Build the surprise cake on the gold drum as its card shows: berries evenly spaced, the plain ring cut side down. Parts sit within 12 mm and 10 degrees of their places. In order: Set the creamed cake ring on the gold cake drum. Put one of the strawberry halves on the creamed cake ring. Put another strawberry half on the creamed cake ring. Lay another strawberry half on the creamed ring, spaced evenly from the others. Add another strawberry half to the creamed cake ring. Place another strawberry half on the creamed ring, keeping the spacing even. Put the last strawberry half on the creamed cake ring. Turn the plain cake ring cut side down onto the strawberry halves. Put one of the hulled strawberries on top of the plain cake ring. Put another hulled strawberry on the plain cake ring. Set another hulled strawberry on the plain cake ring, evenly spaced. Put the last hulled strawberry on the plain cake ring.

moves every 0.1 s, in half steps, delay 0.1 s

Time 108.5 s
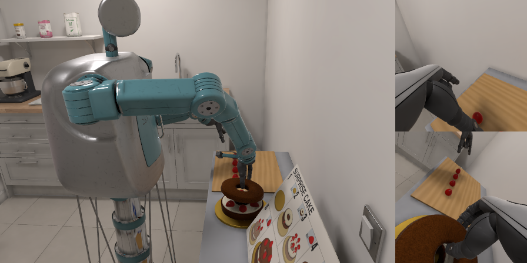C521 R539651503498600496535505594041t515514624i521569625m504571625e504550443 L534646606549580467444500417072t515512623i515394624m506456574e425614588

Re495498503 L500476500e505486481
L500482500e505492481
L500490500e506500483
Le503504488
hold
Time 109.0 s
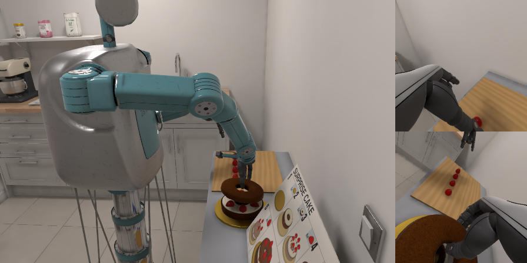C521 R539651503498600496535505594041t515514624i521569625m504571625e503551444 L534641606549580467444500417072t515512623i515394624m506456574e426611583

hold
hold
hold
Re500504492
Re501508488
Re500510484
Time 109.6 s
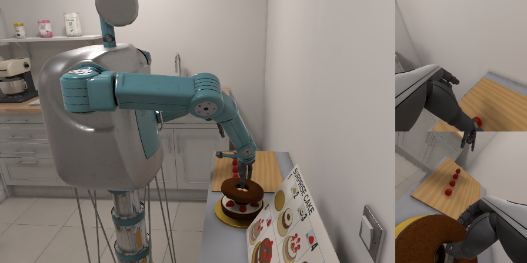C521 R539651503498600496535505594041t515514624i521569625m504571625e503551443 L534641606550580467444500417072t515512623i515394624m506456574e426611583

Re500512484
Re500512484
Re499514485
Rt499506499i500498499m500497499e498516481
Re497520479
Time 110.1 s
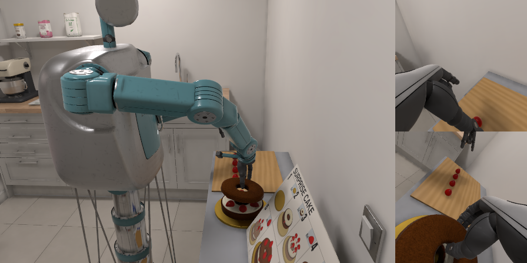C521 R539651503498600496535505594041t515514624i521569625m504571625e503555438 L534641606550580467444500417072t515512623i515394624m506456574e426611583

Re496526476
Re494530476
Re492534475
Re488540474
Re485544476
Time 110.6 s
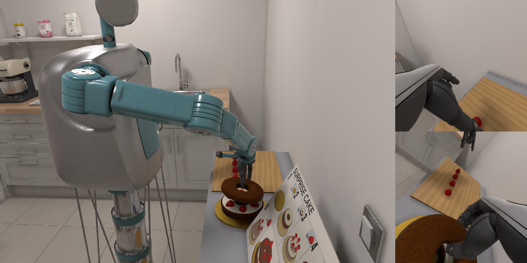C521 R539651503498600496535505594041t514514624i521570625m504571625e501564431 L534641606549580467444500417072t515512623i515394624m506456574e426611583

R500498500e482548479
Re480550483
Re476552488
R500500500e475552494
Re473552500
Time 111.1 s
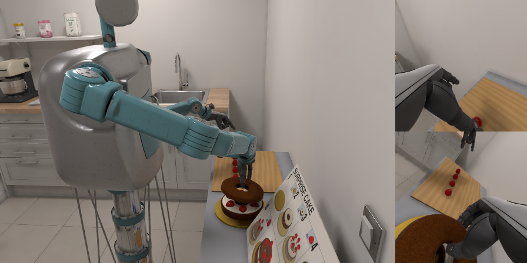C521 R539651503498600496535505594041t514514624i521570625m504571625e496575427 L534641606549580467444500417072t515512623i515394624m506456574e426611583

Re470552505
Re469550509
Re468548515
Re468546521
R500504502497500495500e471536518
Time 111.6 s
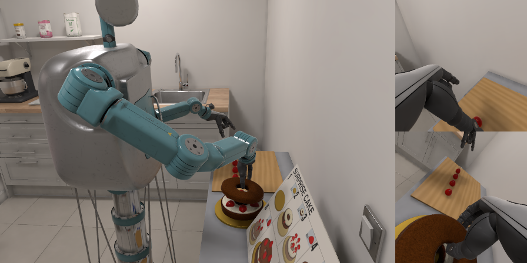C521 R539651503498600496535505594041t514514624i521570625m504571625e488588429 L534641606549580467444500417072t515512623i515394624m506456574e426611583

R498514501495500488500e480524507
R497520503496500484500
R498524501496500484500
R498522501497500489500
R498522501
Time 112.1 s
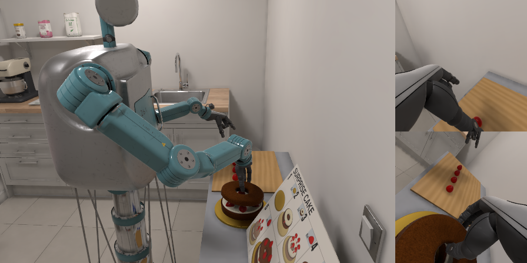C521 R539655503508599493536504593041t514514624i521570625m504571625e483595431 L534641606549580467444500417072t515512623i515394624m506456574e426611583

R500516502
hold
R500500500
hold
hold
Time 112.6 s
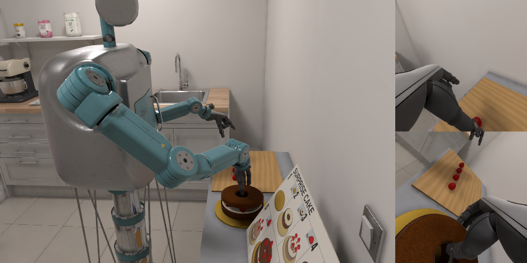C521 R539659504510599492536504593041t514514624i521570625m504571625e482596431 L534641606550580467444500417072t515512623i515394624m506456574e426611583

Rt500503500i500499500m500498500 Lt500495501i500505501
R502500500t500499500i500499500m500499500 Lt500489502i500511502
Ri500501500m500501500 Lt500488501i500511501
Rt500498500i500502500m500502500 Lt500487500i500513500
Rt500498500i500503500m500503500 Lt500490500i500511500
Rt500497500i500503500m500503500 Lt500489500i500512500
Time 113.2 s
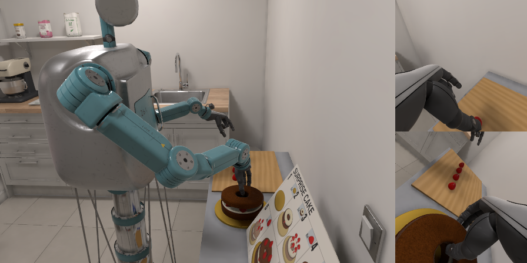C521 R539659504510599492536504593044t514513624i521571625m504572625e482596432 L534641606550580467444500417048t516497625i515410625m506456574e426611583

Rt500493500i500512500m500512500 Lt500488500i500512500
Rt501490500i500517500m500515500 Lt500489500i500505500
Rt501494500m500513499 Lt500497500i500505500
Rt501499500i500506500m500506500 Lt500498500
Rm500501500 Lt500498500
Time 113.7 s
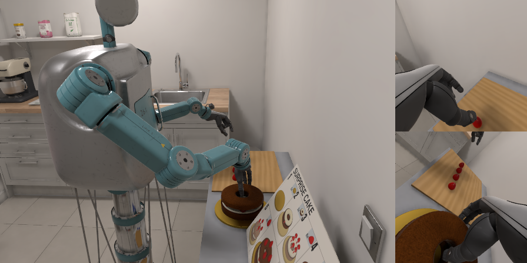C521 R539659504510599492536504593070t515504624i521589625m504589625e482596432 L534641606550580467444500417030t515484625i515423625m506456574e426611583

Li500503500
Lt500490498i501511498m500500498
Lt500499500i500501500m501500500
R500500502 Li500497500m500500501
R501500504 Lm500500501
R501500504
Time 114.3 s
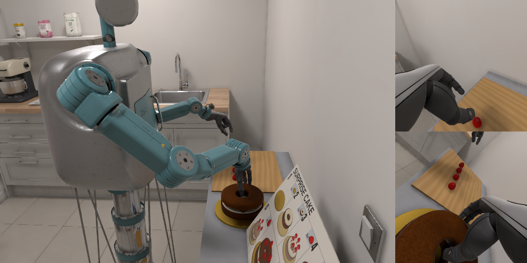C521 R539659504510599492536504593068t515505624i521589625m504589625e482596432 L534641606550580467444500417023t515480624i516427625m507456574e426611583

R502500507
R502500507
R502500507
R503488505
R501466502
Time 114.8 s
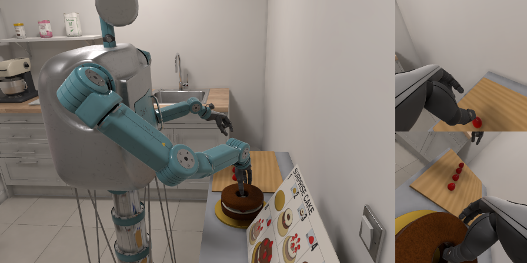C521 R540659505510599492536504593068t515505624i521589625m504589625e482595434 L534641606550580467444500417026t515482625i516424625m506456574e426611583

R498442493502502499500
R494420482504504499500
R488420456509508498500
R479438427511510497500
R472464405513510497500e439532413
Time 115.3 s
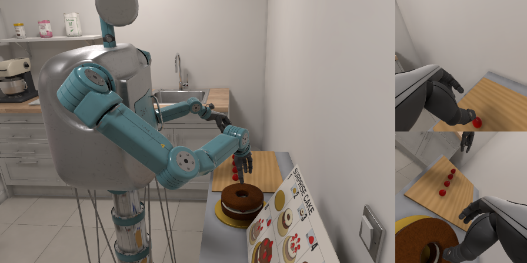C521 R539643501511599495538500592068t515505624i521589625m504589625e483594424 L534641606550580467444500417026t515482625i516424625m506456574e426611583

R468480395513510497500e421538419
R467490391513512499500e418526416
R469492391513512499500e417516420
R470492389513510497500e416504422
R469492391513510497500e419488418
